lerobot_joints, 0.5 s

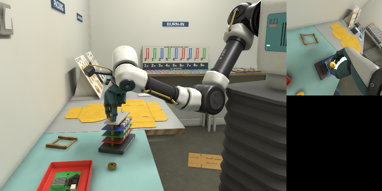R joints 34 -8 82 -48 -112 80, 500 -280 931, 1 0 -100, -8 -100 0, 19, tips 14 29 124, 24 63 125, 6 63 124, -10 43 56, -22 41 51. Torso joints 364. Base. Camera 757 499 1190, -42 -88 -22, -90 43 0
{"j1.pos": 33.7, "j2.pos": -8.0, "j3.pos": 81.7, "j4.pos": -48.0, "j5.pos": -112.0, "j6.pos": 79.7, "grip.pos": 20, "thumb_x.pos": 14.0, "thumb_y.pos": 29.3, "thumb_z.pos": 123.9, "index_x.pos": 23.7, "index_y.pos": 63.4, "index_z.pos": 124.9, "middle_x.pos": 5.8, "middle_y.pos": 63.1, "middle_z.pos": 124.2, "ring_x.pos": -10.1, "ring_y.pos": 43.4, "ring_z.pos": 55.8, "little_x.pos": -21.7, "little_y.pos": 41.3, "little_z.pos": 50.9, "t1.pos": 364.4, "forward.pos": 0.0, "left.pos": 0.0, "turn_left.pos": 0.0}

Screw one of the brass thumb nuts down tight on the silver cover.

{"j1.pos": 25.0, "j2.pos": -6.5, "j3.pos": 98.5, "j4.pos": -37.8, "j5.pos": -98.3, "j6.pos": 46.5, "grip.pos": 36, "thumb_x.pos": 14.1, "thumb_y.pos": 20.5, "thumb_z.pos": 124.3, "index_x.pos": 23.7, "index_y.pos": 71.4, "index_z.pos": 126.0, "middle_x.pos": 5.8, "middle_y.pos": 70.7, "middle_z.pos": 124.4, "ring_x.pos": -10.1, "ring_y.pos": 41.4, "ring_z.pos": 58.8, "little_x.pos": -21.7, "little_y.pos": 41.3, "little_z.pos": 54.0, "t1.pos": 364.4, "forward.pos": 0.1, "left.pos": 0.1, "turn_left.pos": 0.0}
